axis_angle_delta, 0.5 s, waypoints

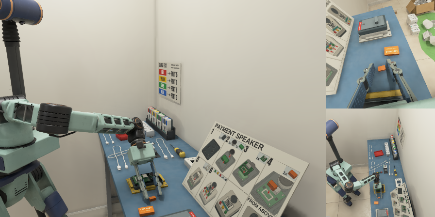R 618 50 853, 49 -49 -72, -71 -70 0, 40. Base. Camera 898 -672 1348, -30 93 -22, 95 31 0

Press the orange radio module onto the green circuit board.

position: 0.0 0.0 -0.6; rotation: 0.23 -0.06 -0.97 0.4
base: 0.0 0.0 0.0
